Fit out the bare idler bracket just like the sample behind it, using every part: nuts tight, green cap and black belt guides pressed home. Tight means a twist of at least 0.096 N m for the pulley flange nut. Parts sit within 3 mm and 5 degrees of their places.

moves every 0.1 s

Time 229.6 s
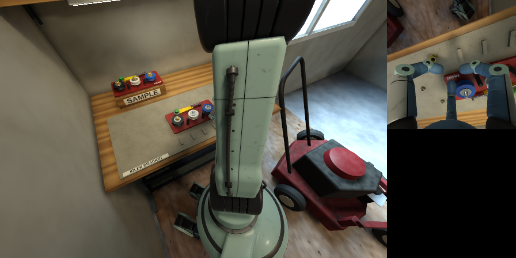C553 R532629363500600500408500538034t500475632i521512632m479512632e514510300

R529516502500464499500
R525520501500471499500
R515516500500483499500
R505510500
hold
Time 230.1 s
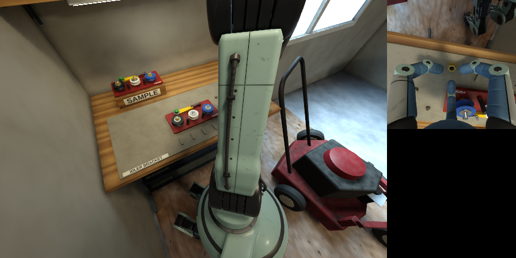C553 R544637363500600500401500488034t500475632i521512632m479512632e518512308

R499501500500500500500
R500500500
hold
hold
R500505500500498500500
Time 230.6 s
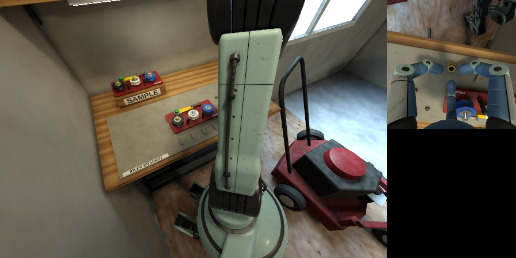C553 R544637363500600500401500488034t500475632i521512632m479512632e518512308

R500510499500496500500
R500512499
R500511500t500504500i497498500m503498500
R500509500t500503500i497498499m502499499
R500507500t500503500i497498500m503498500
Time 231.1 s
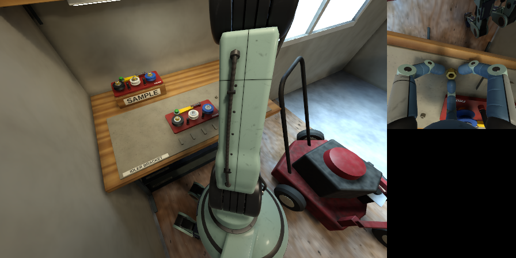C553 R544643363500600500401500485029t500477632i520511632m480511632e519513313

Ri498499499m502499499
Rt500504499i495497498m505497498
R500502500t500506497i492495495m508495495
Rt500506497m507496496
Rt500505498i494497497m506497497
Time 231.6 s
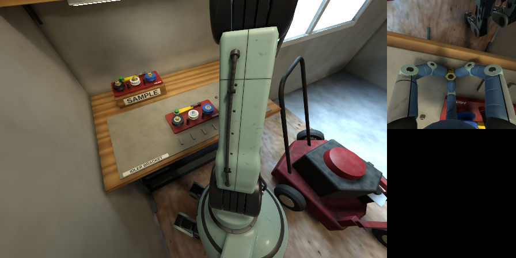C553 R544644363500600500401500485017t500482630i514508629m486508629e519514313

Rt500504499
Ri495497498m505497498
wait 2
R500496500
R499490500
R493482501500498500500t500504498
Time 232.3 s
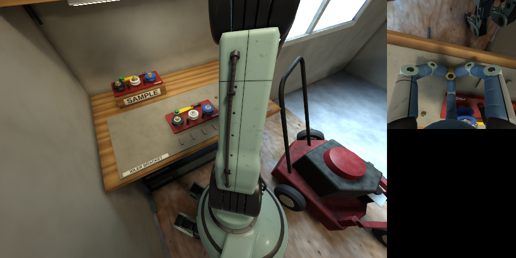C553 R543640363500600500401500485016t500483631i513508630m486508630e519513312

R485476502500494500500
R474473504500482500500
R465474506500469500500
R462478507500461500500
R464484507500459500500
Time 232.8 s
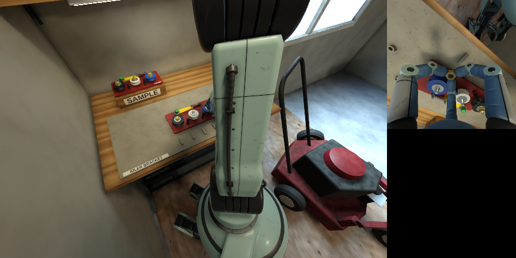C553 R527628366501600500420501440016t500483631i513508630m486508630e513510300

R465486507499458501500
R464487506499458501500
R462487506500458501500
R461489507500459501500
R463497506500467500500
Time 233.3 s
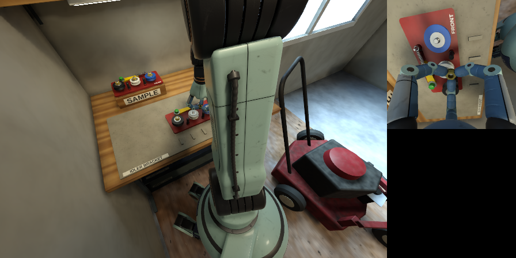C553 R507621370501600500485500401016t500483631i513508630m486508630e510510298

R475504504500482500500
hold
hold
hold
R500500500
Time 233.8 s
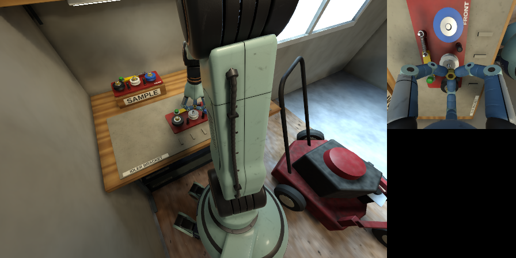C553 R503622370501600500495500400016t500483631i513508630m486508630e509510299

hold
R499502500500501500500
R498504500500503500500
R498506500500503500500
R498506500500503500500
R499505500500503500500
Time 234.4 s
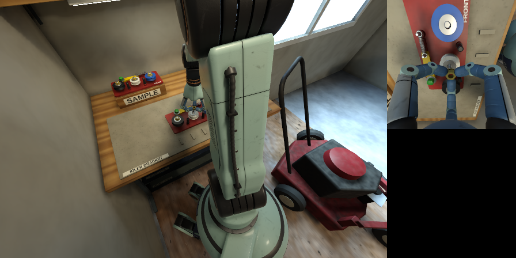C553 R502625370501600500490500400016t500483631i513508630m486508630e508511300

R499505500500503501500
R498506500500503501500
R498505501500503500500
R499505501
R500504500
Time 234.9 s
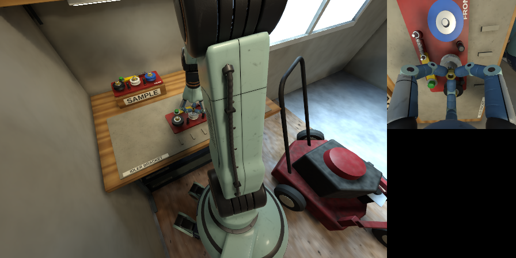C553 R501627370500600500486500401016t500483631i513508630m486508630e508511302

R500503500
R500504500
R500505500
R500505500
R500505500
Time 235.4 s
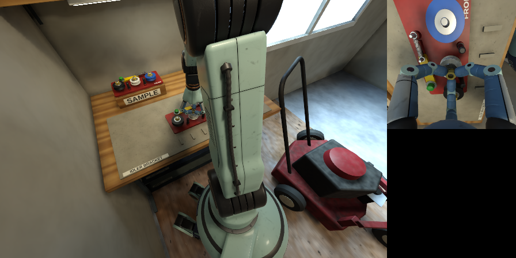C553 R501630371500600500486500401016t500483631i513508630m486508630e508512304

R500505500
hold
R500500500
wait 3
Rm506498497
hold
R500500500500504500500
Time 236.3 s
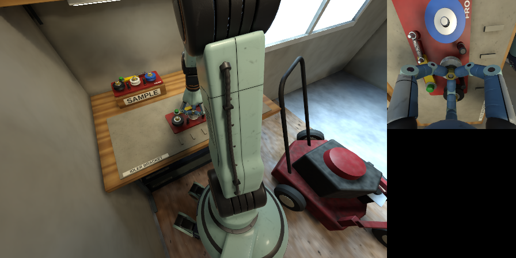C553 R501631371500600500485500401016t500483631i513508630m486508630e507512304

R500500499500523500500
R500501499500544500500
R500501499500553500500
R500501499500556500500
R500501499500555500500
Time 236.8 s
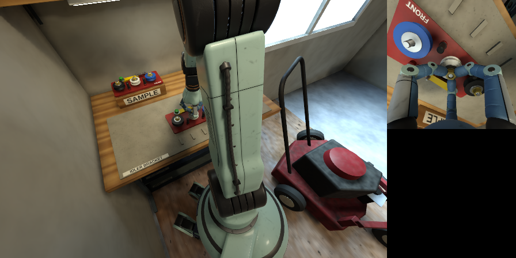C553 R501631370500600500416500446016t500483631i514507630m486508630e507512304

R500501500500556500500
R500501500500556500500
R500501499500556500500m506497496
R500501500500557500500
R500501500500557500500
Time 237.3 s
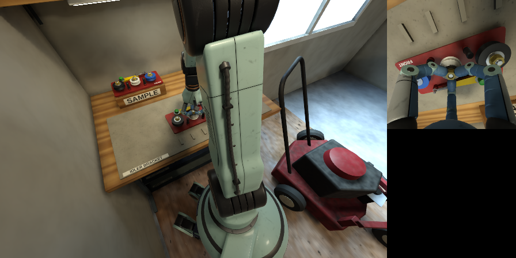C553 R501631371500600500407500537016t500483631i514507630m486509630e507512304

R500501500500555500500i494498497
R500501500500556500500
R500501500501556500500
R500501500501556500500
R500501500500555500500
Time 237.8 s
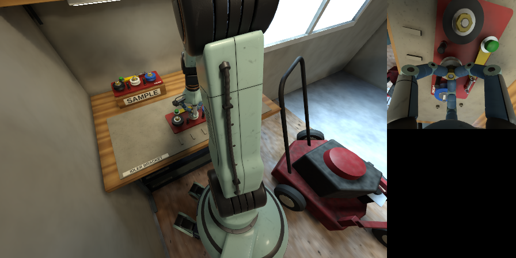C553 R501631371500600500496500600016t500483631i514508630m486509630e507512305

R500501500500557500500
R501501500500556500500m506496496
R501501500501557500500
R501501500501556500500i494498497
R501501499500557500500
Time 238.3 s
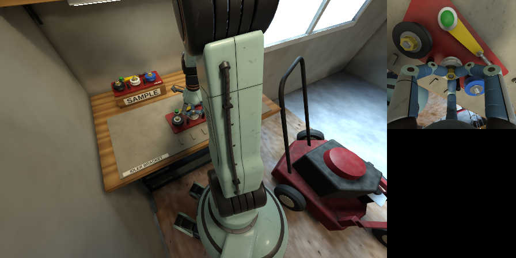C553 R501631371500600500584500554016t500483631i514507630m486509630e507512305

R500501499500557500500
R500501499500557500500
R501501499501557500500
R501501499500556500500
R500501499500556500500i494499496
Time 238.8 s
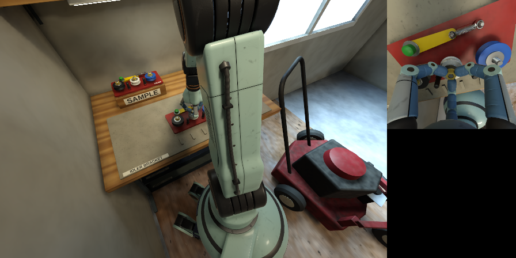C553 R501631371500600500588500453016t500483631i514507630m487509630e507512305

R500501499500557500500
R500501499500556500500
R500500499500552500500t500503498i495499497m504497497
R500500499500532499500t500501499i498500499m501499499
Rt500499500i501500500m499501500
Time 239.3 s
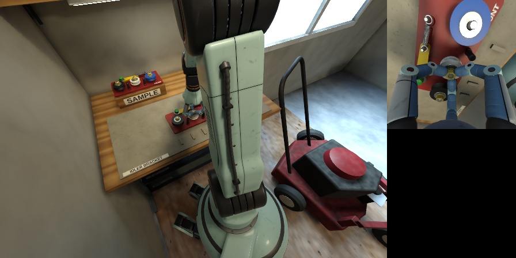C553 R501631370500600500528500404016t500483631i513508630m487509630e507512304

R500499500500502500500t500498500i502501500m498501500
hold
hold
Rt500499501i502501501m499501501
R500500500500496500500i502501502m498501502
R500500500500476500500t500499501i502501502
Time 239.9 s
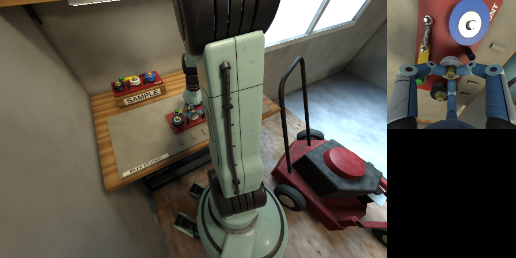C553 R501631370500600500528500404022t500480632i516509631m484510631e507512304

R500500500500454500500
R500500500500443500500m499500501
R500500500500441500500
R500500500500442500500
R500500501500443500500
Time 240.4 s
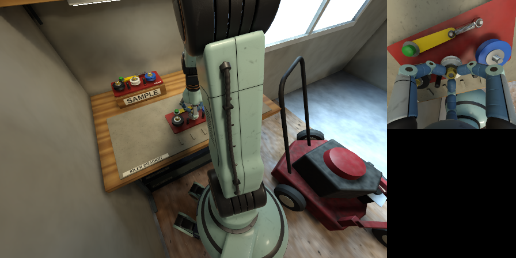C553 R501631371500600500596500471024t500480632i517510632m483510632e507512304

R500500501500443500500
R500500501499441500500
R500500500499442500500
R500500500500443500500
R500500500500442500500
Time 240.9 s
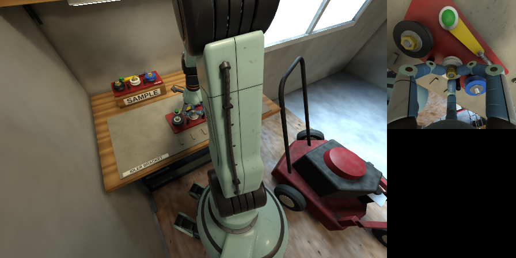C553 R501631371500600500571500571024t500480632i517510632m483510632e507512304

R500500500500441500500
R499500501499441500500
R499500500499442500500
R499501500500442500500
R500500500500442500500
